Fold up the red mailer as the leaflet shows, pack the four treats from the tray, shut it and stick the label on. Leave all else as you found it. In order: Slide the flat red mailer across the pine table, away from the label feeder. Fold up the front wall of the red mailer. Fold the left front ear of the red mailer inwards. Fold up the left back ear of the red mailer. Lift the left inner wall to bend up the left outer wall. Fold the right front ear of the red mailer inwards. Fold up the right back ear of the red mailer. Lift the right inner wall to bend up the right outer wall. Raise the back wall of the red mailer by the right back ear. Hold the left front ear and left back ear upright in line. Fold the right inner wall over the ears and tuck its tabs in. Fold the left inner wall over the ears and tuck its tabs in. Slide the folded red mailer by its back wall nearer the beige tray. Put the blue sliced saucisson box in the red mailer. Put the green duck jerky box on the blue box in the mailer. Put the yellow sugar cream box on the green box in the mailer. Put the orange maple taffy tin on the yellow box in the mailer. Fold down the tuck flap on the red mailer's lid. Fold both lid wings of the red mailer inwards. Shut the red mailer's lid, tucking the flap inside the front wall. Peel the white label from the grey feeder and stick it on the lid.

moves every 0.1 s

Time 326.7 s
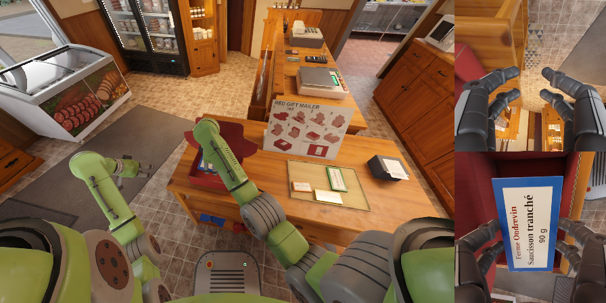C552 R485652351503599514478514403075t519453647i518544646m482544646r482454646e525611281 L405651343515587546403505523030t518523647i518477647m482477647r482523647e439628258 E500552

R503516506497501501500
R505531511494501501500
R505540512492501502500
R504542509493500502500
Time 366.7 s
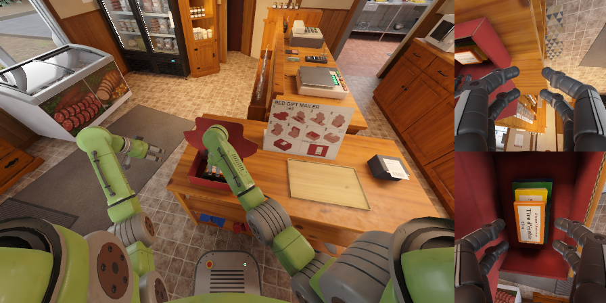C552 R487657354497598520476519405068t518458647i518542646m482542647r482458647e529615278 L421638359533584543413510548030t518523647i518477647m482477647r482523647e435618270 E500552

R508455482509507488500 L514487515501507498500
R512456473509509490500 L514488514501507498500
R515454469510510492500 L515486514502508498500
R520452477510506494500e506492480 L516486513502508498500
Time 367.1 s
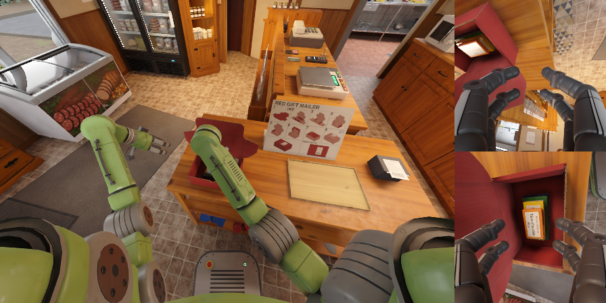C552 R493639343513593533469536412069t518458647i518542646m482542647r482458647e530611268 L427633365540582540419511558030t518523647i518477647m482477647r482523647e434613275 E500552

R523450491510501496500 L516486513502507498500
R523452511511493497500 L516486514501507498500
R523456526511488498500 L514488514501507499500
R523459534511485498500 L509492509501504499500
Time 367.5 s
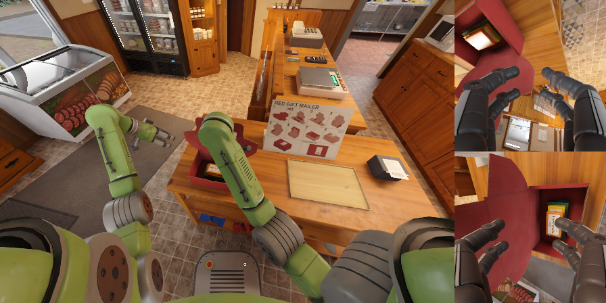C552 R502619350511587549479550416069t518458647i518542646m482542647r482458647e532609267 L433628371546581537426512566030t518523647i518477647m482477647r482523647e433609283 E500552

R522460536512484498500
R522460535513484498500
R521462531512485498500
R514475519508491499500
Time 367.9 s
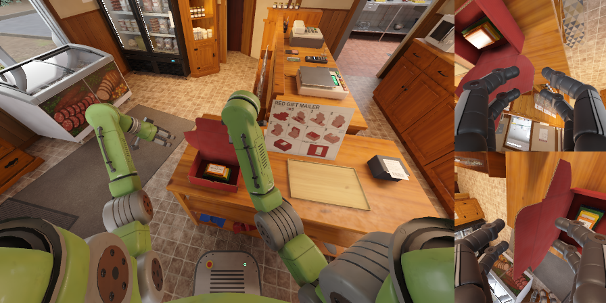C552 R509605363502579562497562421069t518458647i518542646m482542647r482458647e534609274 L433628370546580537426512566030t518523647i518477647m482477647r482523647e433609283 E500552

R507490507
hold
R500500499501500500500
hold
